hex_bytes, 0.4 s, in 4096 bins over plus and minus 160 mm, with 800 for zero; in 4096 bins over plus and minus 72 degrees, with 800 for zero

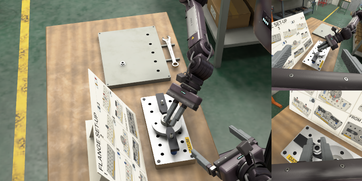R 78 1107 944, -52 62 -59, -75 -1 66, 16. L 171 868 666, -46 28 84, 85 -13 51, 110. Base. Camera 1208, -3 71 70, 100 4 0

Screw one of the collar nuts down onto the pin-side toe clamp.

7E57139048278027E3FEE800800800800800800000800800800
